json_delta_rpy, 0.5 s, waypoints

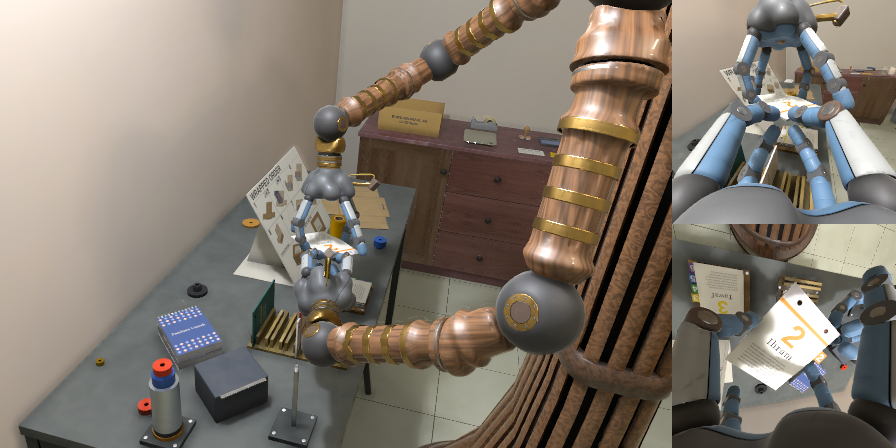R 525 -77 228, -9 24 -97, 60 79 14, 101, tips 0 -60 179, 129 0 170, 0 61 179, -129 0 170. L 499 20 226, 25 -97 -1, -69 -18 71, 23, tips 0 21 178, 21 0 178, 0 -21 178, -22 0 178. Base. Camera 263 1052 878, 19 -87 -46, -97 -25 7

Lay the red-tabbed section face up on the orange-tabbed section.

{"right": {"position": {"x": -23.0, "y": -86.4, "z": -0.4}, "rotation": {"roll": -1.5, "pitch": 3.0, "yaw": -45.5}, "grip": 0.44, "thumb": {"thumb_x": 0.0, "thumb_y": 4.6, "thumb_z": -0.8}, "index": {"index_x": -0.1, "index_y": 0.0, "index_z": 0.1}, "middle": {"middle_x": 0.1, "middle_y": -6.3, "middle_z": -0.9}, "ring": {"ring_x": 0.1, "ring_y": 0.0, "ring_z": 0.1}}, "left": {"position": {"x": 0.1, "y": 47.6, "z": -9.5}, "rotation": {"roll": 9.4, "pitch": -14.6, "yaw": -9.7}, "grip": 0.13, "thumb": {"thumb_x": 0.0, "thumb_y": 0.7, "thumb_z": 0.9}, "index": {"index_x": 1.5, "index_y": 0.2, "index_z": 0.8}, "middle": {"middle_x": 0.5, "middle_y": -1.2, "middle_z": 0.4}, "ring": {"ring_x": -0.6, "ring_y": 0.0, "ring_z": 0.1}}}
